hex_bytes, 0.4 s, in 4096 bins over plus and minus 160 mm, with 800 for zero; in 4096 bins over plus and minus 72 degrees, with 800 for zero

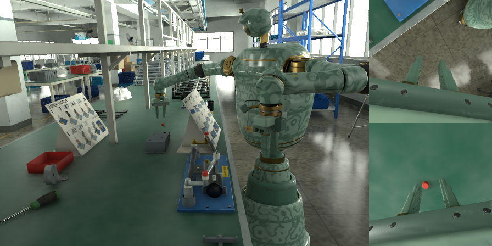R -174 428 1896, -1 100 -2, -90 -2 -44, 38. L 252 319 851, 1 100 0, 76 -1 65, 33. Base. Camera 500, -1 25 97, 100 4 0

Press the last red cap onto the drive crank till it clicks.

73D79E83D7F3803806A8A8038037FD800800800B40800800800
